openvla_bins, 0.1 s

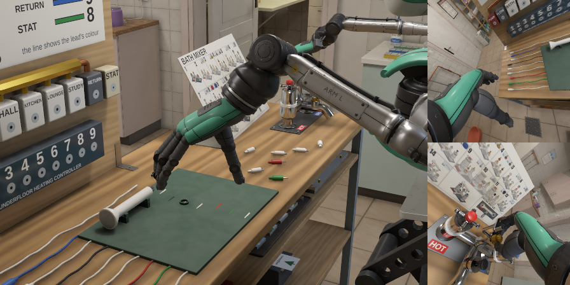R 286 -222 1914, 4 81 58, -87 -26 43, 16, tips 8 32 123, 24 61 123, 7 65 125, -10 40 61, -21 39 55. L -20 53 894, 0 93 37, 100 1 -1, 96, tips 15 12 123, 21 -106 124, 4 -106 125, -13 -107 122, -28 -104 102. Base. Camera 648, 0 -93 -36

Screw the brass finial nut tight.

128 128 128 129 157 140 1 128 128 128 128 128 128 128 128 128 128 128 127 128 128 128 128 128 128 128 128 128 255 128 128 128 128 128 128 128 128 128 128 128 128 128 128 128 128 128 128
